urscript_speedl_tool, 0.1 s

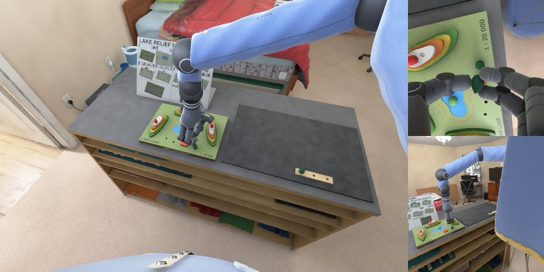R -42 630 498, 0 100 -1, -54 -1 -84, 9, tips 0 -18 159, 15 14 160, -15 14 160. Base. Camera 718, 0 78 62, 100 0 0

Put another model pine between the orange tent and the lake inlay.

speedl(in_tool([-0.215, 0.063, 0.044, 0.00, 0.00, 0.00]), a=5)
rq_move(245)
set_thumb([0.000, 0.000, 0.000])
set_index([0.000, -0.007, -0.012])
set_middle([0.000, 0.000, 0.000])
set_base([0.000, 0.000, 0.00])
